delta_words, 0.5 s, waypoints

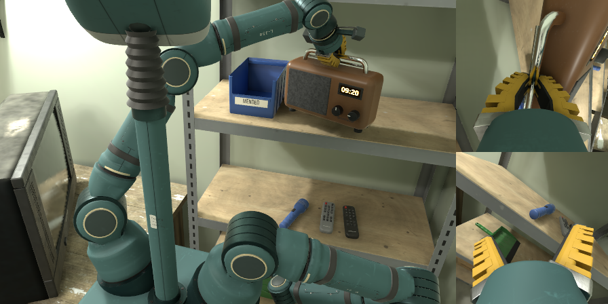R 180 845 899, 11 11 99, 75 -67 -1, 87. L 289 255 992, 50 67 54, -46 74 -50, 7. Camera 875, 1 49 87, 100 -1 0

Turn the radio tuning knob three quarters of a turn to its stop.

R left 1 up 1 L right 16 down 26 away 53 ccw 8 close 5
